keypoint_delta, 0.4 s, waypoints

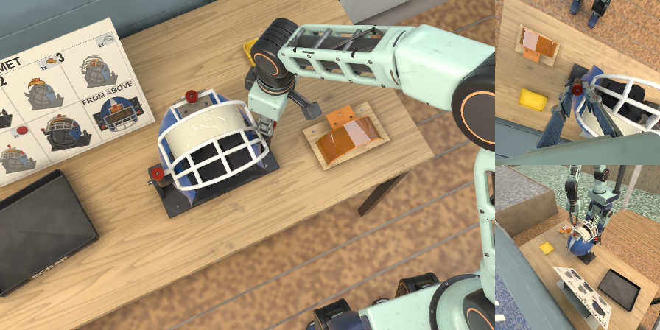R 43 975 412, -1 100 0, -42 0 -91, 25. Base. Camera 1976, 0 95 31, 100 0 0

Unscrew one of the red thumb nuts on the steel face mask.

R500500500475500478526501522 B500500500
